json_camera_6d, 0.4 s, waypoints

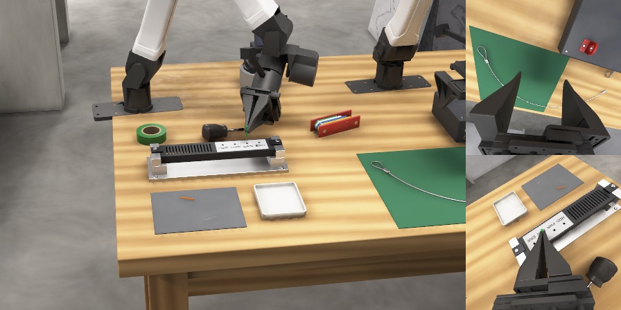R 30 -54 1508, -26 89 -38, -95 -17 25, 2. L 443 -105 1513, -3 85 52, 97 -9 22, 75. Camera 788, 1 -86 -50
{"right": {"position": [0.030, -0.054, 1.508], "rotation": [-0.158, -0.422, -0.893, -0.954, -0.169, 0.249], "gripper": 0.002}, "left": {"position": [0.443, -0.105, 1.513], "rotation": [-0.232, -0.517, 0.824, 0.972, -0.093, 0.216], "gripper": 0.075}}

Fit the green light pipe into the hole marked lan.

{"right": {"position": [0.030, -0.048, 1.514], "rotation": [-0.172, -0.394, -0.903, -0.954, -0.161, 0.252], "gripper": 0.000}, "left": {"position": [0.442, -0.105, 1.513], "rotation": [-0.232, -0.517, 0.824, 0.972, -0.093, 0.215], "gripper": 0.075}}
